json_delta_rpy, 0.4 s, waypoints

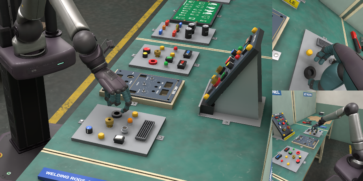R 652 62 52, 0 0 -100, 93 38 0, 45, tips 15 17 124, 24 77 125, 6 77 125, -10 40 66, -22 39 60. Base. Camera 1744 -600 870, -71 48 -51, 56 83 0

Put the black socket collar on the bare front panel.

{"arm": {"position": {"x": -0.8, "y": -0.1, "z": -30.1}, "thumb": {"thumb_x": 0.1, "thumb_y": -0.2, "thumb_z": 0.0}, "index": {"index_x": 0.1, "index_y": -0.7, "index_z": 0.1}, "middle": {"middle_x": 0.0, "middle_y": -0.6, "middle_z": 0.2}, "ring": {"ring_x": 0.0, "ring_y": 0.0, "ring_z": 0.1}, "little": {"little_x": 0.3, "little_y": 0.0, "little_z": 0.4}}}
